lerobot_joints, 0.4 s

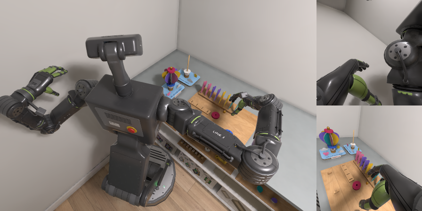R joints 73 123 -78 113 130 -54 -21, 272 -470 185, -3 35 -94, 99 12 2, 76, tips 15 1 124, 24 92 125, 6 92 125, -10 40 66, -21 39 60. L joints 139 138 -10 131 148 -110 7, 8 342 374, 69 14 -71, -73 17 -66, 96, tips 15 12 123, 21 -106 124, 4 -106 125, -13 -107 122, -28 -104 102. Torso joints 439. Base. Camera -345 -292 879, 57 23 -79, 33 -94 -4
{"right_j1.pos": 73.0, "right_j2.pos": 122.7, "right_j3.pos": -77.9, "right_j4.pos": 112.8, "right_j5.pos": 130.1, "right_j6.pos": -54.5, "right_j7.pos": -21.4, "right_grip.pos": 79, "right_thumb_x.pos": 14.6, "right_thumb_y.pos": 1.2, "right_thumb_z.pos": 124.0, "right_index_x.pos": 24.0, "right_index_y.pos": 92.5, "right_index_z.pos": 125.3, "right_middle_x.pos": 5.9, "right_middle_y.pos": 92.3, "right_middle_z.pos": 125.2, "right_ring_x.pos": -9.7, "right_ring_y.pos": 40.3, "right_ring_z.pos": 65.7, "right_little_x.pos": -21.3, "right_little_y.pos": 38.8, "right_little_z.pos": 59.6, "left_j1.pos": 138.6, "left_j2.pos": 138.2, "left_j3.pos": -10.4, "left_j4.pos": 130.6, "left_j5.pos": 147.6, "left_j6.pos": -109.7, "left_j7.pos": 7.5, "left_grip.pos": 100, "left_thumb_x.pos": 15.0, "left_thumb_y.pos": 12.0, "left_thumb_z.pos": 123.1, "left_index_x.pos": 21.1, "left_index_y.pos": -105.7, "left_index_z.pos": 124.2, "left_middle_x.pos": 4.0, "left_middle_y.pos": -106.2, "left_middle_z.pos": 125.3, "left_ring_x.pos": -12.5, "left_ring_y.pos": -106.9, "left_ring_z.pos": 121.5, "left_little_x.pos": -28.1, "left_little_y.pos": -104.4, "left_little_z.pos": 102.2, "t1.pos": 439.1, "forward.pos": 0.0, "left.pos": 0.0, "turn_left.pos": 0.0}

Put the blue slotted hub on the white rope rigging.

{"right_j1.pos": 79.8, "right_j2.pos": 123.0, "right_j3.pos": -94.5, "right_j4.pos": 103.8, "right_j5.pos": 135.8, "right_j6.pos": -64.2, "right_j7.pos": -50.8, "right_grip.pos": 80, "right_thumb_x.pos": 14.7, "right_thumb_y.pos": 1.2, "right_thumb_z.pos": 124.0, "right_index_x.pos": 24.0, "right_index_y.pos": 92.6, "right_index_z.pos": 125.3, "right_middle_x.pos": 5.9, "right_middle_y.pos": 92.5, "right_middle_z.pos": 125.2, "right_ring_x.pos": -9.8, "right_ring_y.pos": 40.3, "right_ring_z.pos": 65.6, "right_little_x.pos": -21.1, "right_little_y.pos": 38.8, "right_little_z.pos": 59.6, "left_j1.pos": 138.6, "left_j2.pos": 138.2, "left_j3.pos": -10.5, "left_j4.pos": 130.6, "left_j5.pos": 147.6, "left_j6.pos": -109.7, "left_j7.pos": 7.5, "left_grip.pos": 100, "left_thumb_x.pos": 15.0, "left_thumb_y.pos": 12.0, "left_thumb_z.pos": 123.1, "left_index_x.pos": 21.1, "left_index_y.pos": -105.7, "left_index_z.pos": 124.2, "left_middle_x.pos": 4.0, "left_middle_y.pos": -106.2, "left_middle_z.pos": 125.3, "left_ring_x.pos": -12.6, "left_ring_y.pos": -106.9, "left_ring_z.pos": 121.5, "left_little_x.pos": -28.2, "left_little_y.pos": -104.4, "left_little_z.pos": 102.2, "t1.pos": 439.2, "forward.pos": 0.0, "left.pos": 0.0, "turn_left.pos": 0.0}
